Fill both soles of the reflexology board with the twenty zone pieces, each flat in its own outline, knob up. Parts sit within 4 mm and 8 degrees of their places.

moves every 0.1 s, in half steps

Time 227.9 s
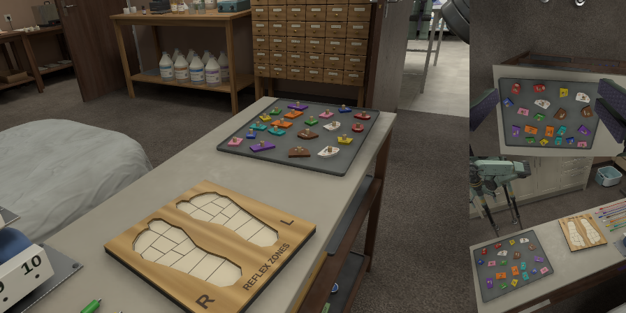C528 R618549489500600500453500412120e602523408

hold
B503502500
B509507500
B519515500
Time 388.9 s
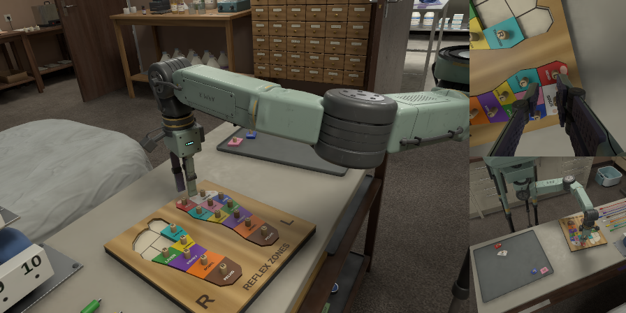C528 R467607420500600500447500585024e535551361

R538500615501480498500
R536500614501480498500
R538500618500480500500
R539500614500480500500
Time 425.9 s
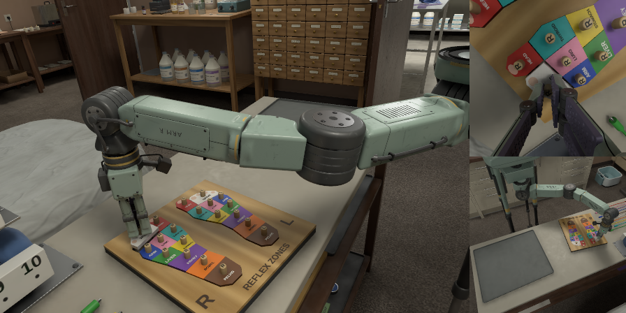C528 R443613391500600500523500403009e529562367

R500516500
R500510500
R500508500
hold
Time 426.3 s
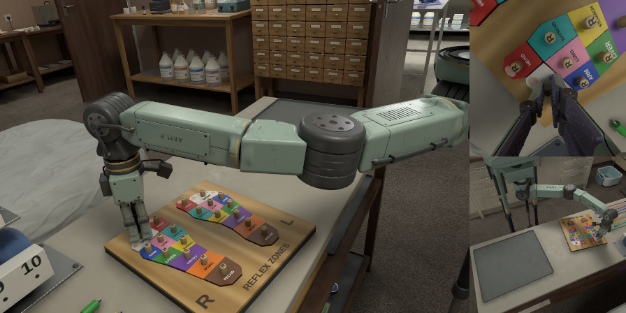C528 R443615391500600500523500403009e529563367

hold
hold
R500500500500500500510
hold
hold
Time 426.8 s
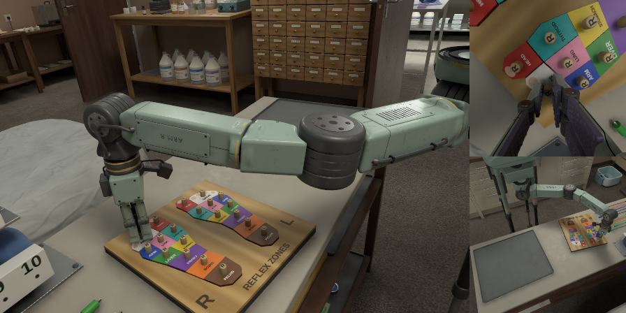C528 R443615391500600500523500403017e529564367

hold
R502496501
R502488501
R507468505
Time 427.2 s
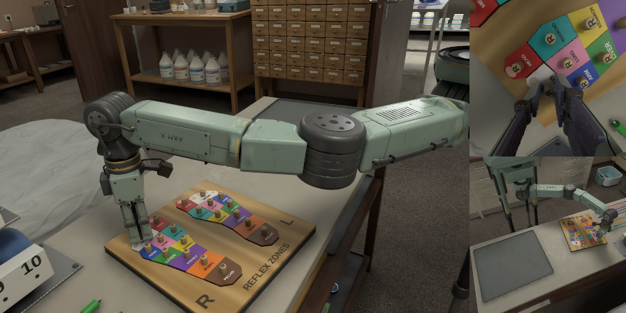C528 R443614391500600500523500403019e529563366

R515444510
R534422521500500500540
R556412535500500500540
R574412543500500500540e531448465
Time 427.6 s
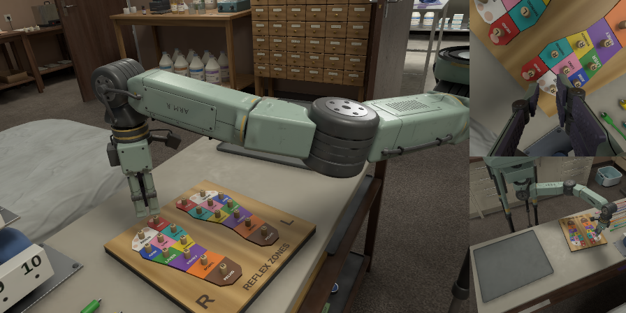C528 R450599396499600500523500403027e532556363

R584420550501500498540e534444468
R593436556501500498540e536450469
R596462558501500498540e539448471
R596484558499500497540e534462475
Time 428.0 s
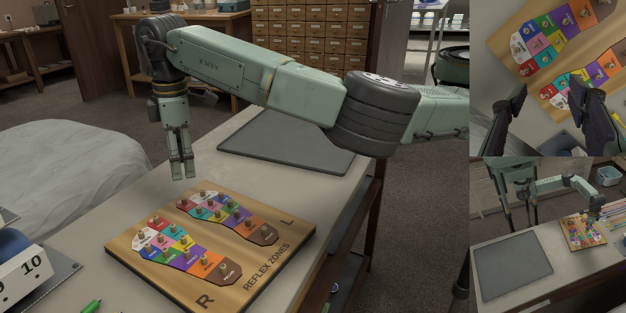C528 R469585408498600500523500403061e541544356

R594496557501500496540e526478479
R594502557502500497540
R594502557501500498540
R582500551501500498532
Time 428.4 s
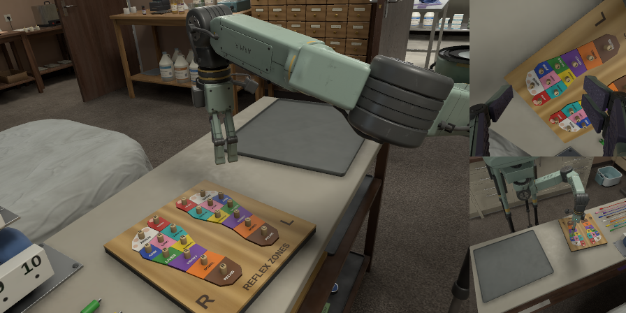C528 R488585420499600499523500403096e546540352

R565500539
R544502528
R525500517
R512500508
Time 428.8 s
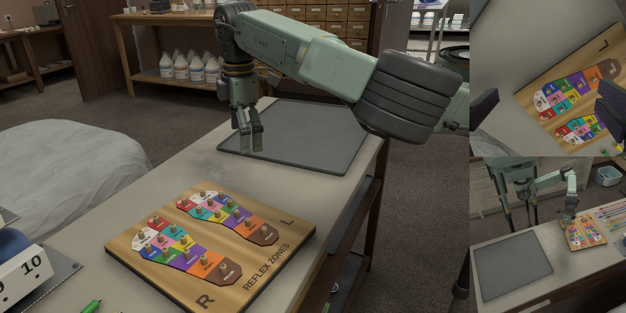C528 R499585426499600500523500403120e547539351

hold
hold
hold
hold
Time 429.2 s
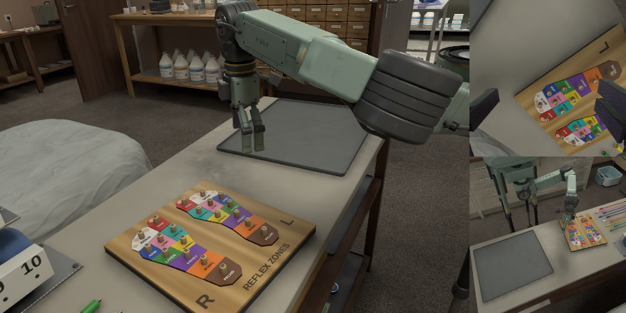C528 R499585426500600500523500403120e547539351

hold
hold
hold
hold
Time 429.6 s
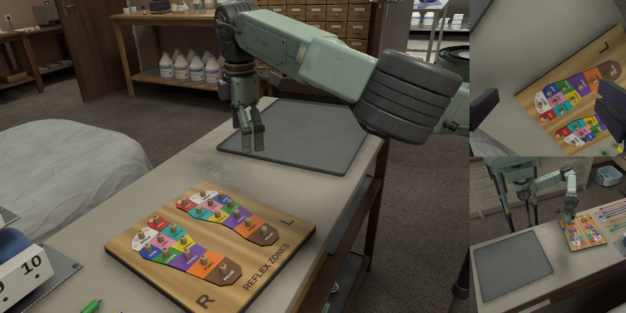C528 R499585426500600500523500403120e547539351

hold
hold
hold
hold
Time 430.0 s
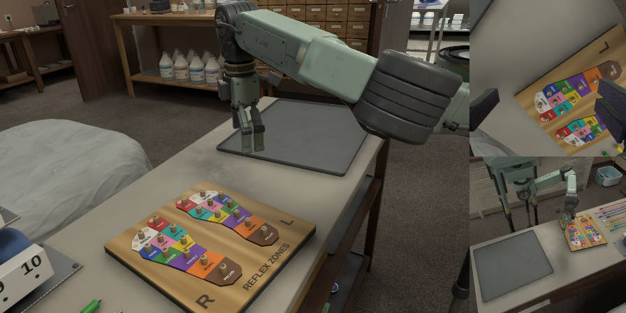C528 R499585426500600500523500403120e547539351

done
